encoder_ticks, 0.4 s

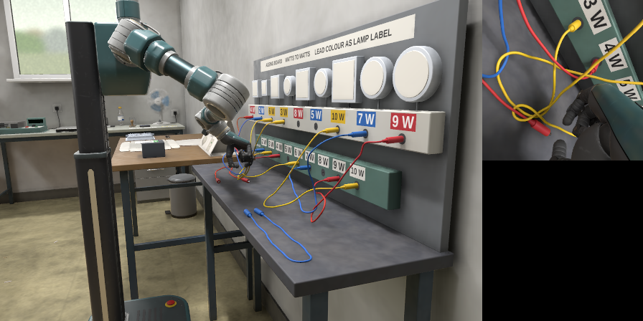R joints 56 34 -102 122 10 -94 78, 408 -59 832, 6 -33 -94, 98 19 0, 10, tips 17 29 106, 17 65 108, 7 44 74, -10 40 66, -21 39 60. Torso joints 752. Base. Camera 124 -1269 1085, 22 96 -18, 97 -23 -3
2689,2436,888,3432,2166,976,2941,10,17,29,106,17,65,108,7,44,74,-10,40,66,-21,39,60,752,0,0,2048

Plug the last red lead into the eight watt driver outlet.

2669,2436,859,3360,2132,1048,2958,10,17,29,107,17,65,108,7,44,73,-10,40,66,-21,39,60,752,0,0,2048
